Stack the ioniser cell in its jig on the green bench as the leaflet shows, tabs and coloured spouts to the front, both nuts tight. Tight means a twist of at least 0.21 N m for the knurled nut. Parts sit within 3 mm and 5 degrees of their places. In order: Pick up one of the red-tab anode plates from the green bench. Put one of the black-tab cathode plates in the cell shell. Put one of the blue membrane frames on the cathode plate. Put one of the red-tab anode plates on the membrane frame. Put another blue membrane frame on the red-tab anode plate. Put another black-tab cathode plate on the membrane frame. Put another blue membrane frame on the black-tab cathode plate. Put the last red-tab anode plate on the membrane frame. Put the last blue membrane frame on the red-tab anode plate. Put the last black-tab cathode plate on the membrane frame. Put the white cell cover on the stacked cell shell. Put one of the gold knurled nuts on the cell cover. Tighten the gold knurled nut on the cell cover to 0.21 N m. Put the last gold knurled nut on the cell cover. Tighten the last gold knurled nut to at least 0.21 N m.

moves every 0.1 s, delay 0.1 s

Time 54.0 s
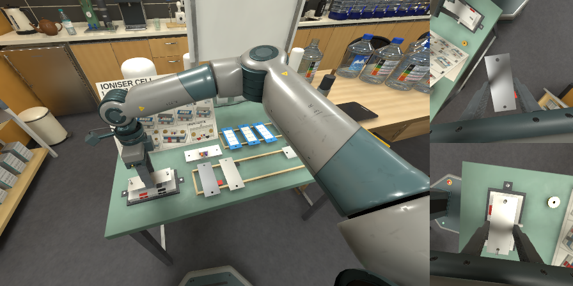C546 R441620325501600495472505596055e523536342 L361555328500600500451500413055e338520253

R501506498
R501506498
R501507499501500500500
R501507499
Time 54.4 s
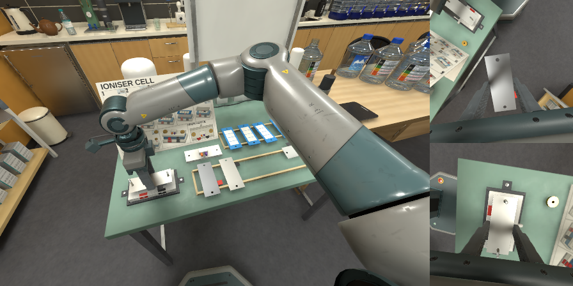C546 R441621325500600499472501596055e523535342 L361555328500600500451500413055e338520253

R501507499
R501506499
R501506499
R501506499
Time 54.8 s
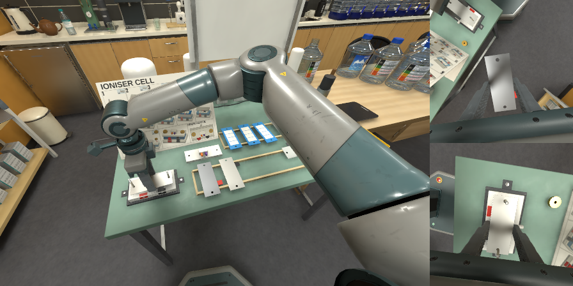C546 R441624325500600500472500596055e522537342 L361555328500600500451500413055e338520253

R501506499
hold
hold
hold
